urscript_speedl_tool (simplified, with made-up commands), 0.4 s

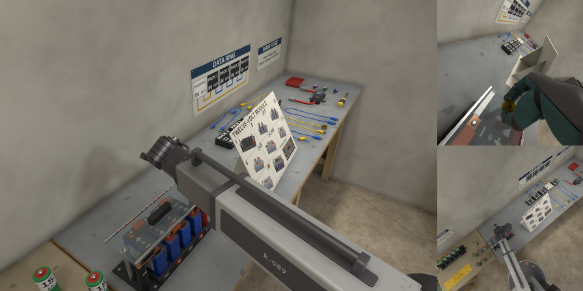R -98 611 692, -1 100 0, 50 0 87, 21, tips 14 28 122, 24 62 122, 6 67 123, -8 28 65, -17 31 57. Base. Camera 762, 0 55 83, 100 0 0

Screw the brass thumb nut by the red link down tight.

speedl(in_tool([-0.003, 0.005, 0.000, -0.01, 0.00, 1.82]), a=5)
rq_move(241)
set_thumb([0.004, 0.015, -0.007])
set_index([-0.002, -0.008, -0.003])
set_middle([0.000, -0.012, -0.005])
set_ring([0.000, 0.003, -0.002])
set_little([0.000, 0.000, 0.000])
set_base([0.000, 0.000, 0.000])
